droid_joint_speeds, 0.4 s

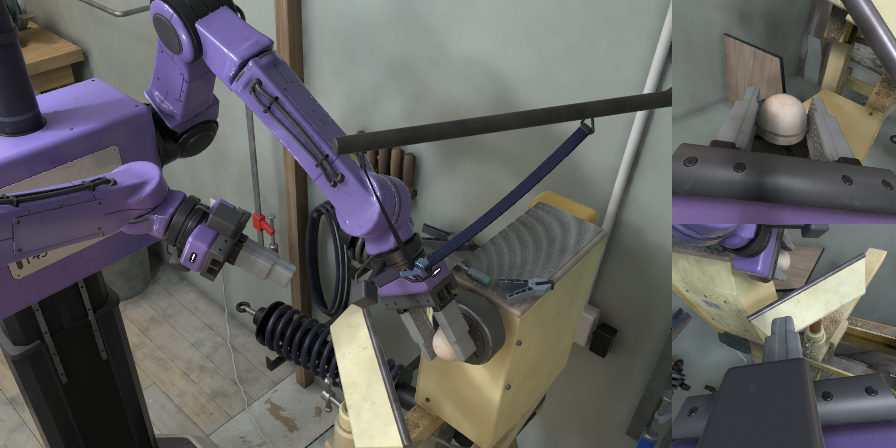R joints 120 14 78 120 23 76 -103, 461 132 1204, 79 46 -41, 50 -87 0, 0. L joints 150 -11 -6 97 29 -19 79, 651 238 1129, 61 5 -79, -79 1 -61, 49. Torso joints 823. Camera 946 -262 1739, -57 57 -59, 71 70 0

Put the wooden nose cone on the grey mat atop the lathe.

[0.00, 0.00, 0.00, 0.00, 0.00, 0.00, 0.00, 1.00, -0.01, -0.04, 0.00, -0.04, 0.03, -0.09, 0.06, 0.58, 0.000]
